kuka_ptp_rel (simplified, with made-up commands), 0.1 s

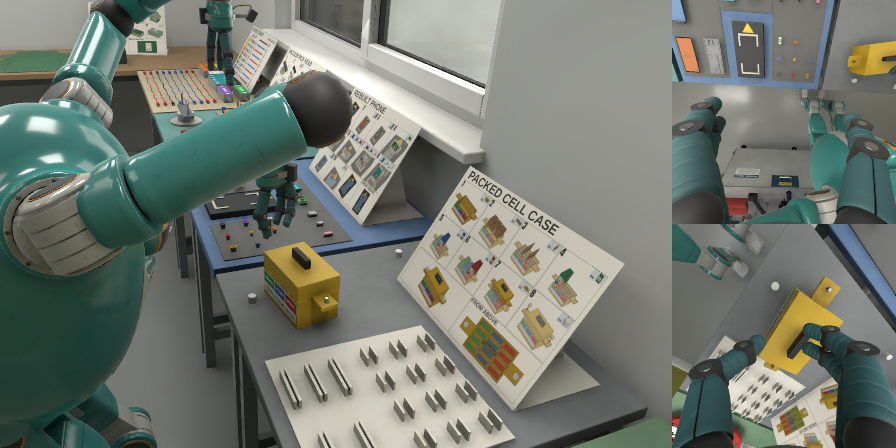R joints 132 39 -93 107 111 -73 46, 391 25 182, 1 0 -100, 72 69 0, 40, tips 0 -29 146, 12 28 147, -12 28 147. L joints 141 98 -83 104 -58 116 -48, 370 356 405, 0 -1 -100, 0 -100 1, 126, tips 0 75 145, 12 -74 147, -12 -74 147. Torso joints 432. Base. Camera 114 -907 696, 35 81 -46, 92 -38 5

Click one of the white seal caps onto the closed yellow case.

R: PTP_REL {A1 -0.34, A2 -0.45, A3 0.02, A4 0.63, A5 -0.36, A6 0.53, A7 -2.77}
R: GRIP(40.1)
L: PTP_REL {A1 -0.13, A2 0.00, A3 -0.09, A4 0.08, A5 -0.02, A6 -0.14, A7 -0.01}
